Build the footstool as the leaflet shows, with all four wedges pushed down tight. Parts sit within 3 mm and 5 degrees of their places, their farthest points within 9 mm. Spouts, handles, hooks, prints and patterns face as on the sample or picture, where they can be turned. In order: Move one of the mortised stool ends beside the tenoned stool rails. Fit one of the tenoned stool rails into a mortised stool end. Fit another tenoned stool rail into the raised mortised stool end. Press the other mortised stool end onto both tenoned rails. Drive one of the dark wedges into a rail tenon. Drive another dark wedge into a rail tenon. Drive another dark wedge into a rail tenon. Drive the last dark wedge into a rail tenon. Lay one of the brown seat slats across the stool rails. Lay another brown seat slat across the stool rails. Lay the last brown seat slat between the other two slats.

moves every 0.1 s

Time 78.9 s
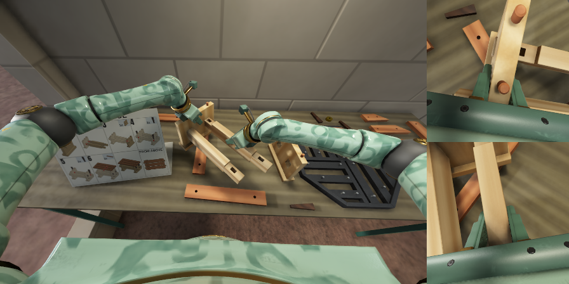C553 R518617347460580545574499568030e604563287 L483611367533590530568499427022e409554305

R488499512e487499510 L502496496498502498500
R489498510
R491498508 L502497496498502498500
R493499507501500501500 L502497496498502498500
R494499506 L501496496498502498500
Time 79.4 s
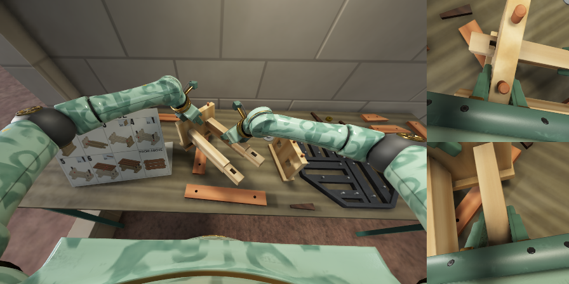C553 R513617352459579545574499568030e598563291 L484611366536589528566497425022e409555305

R494499505502500501500 L502496496497503498500
R494499505 L502497496497503498500
R494499505501500501500 L503497494497503497500
R493498506 L506496492496504496500
R493499507502501502500 L507496491495506495500
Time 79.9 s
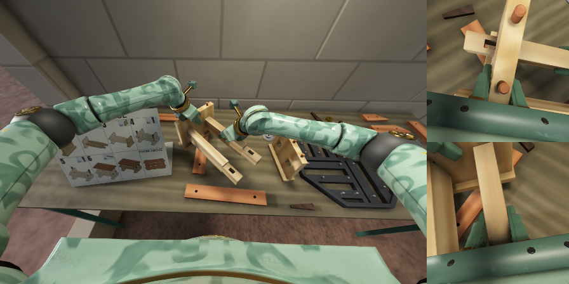C553 R511618354459579545574499567030e595564293 L483611367534589529567498425022e409555305

R494499506 L509495490
R495498505
R496498504 L510495488494505495500
R497498503 L508496489495504496500
R499499501502500501500 L507496491496504496500
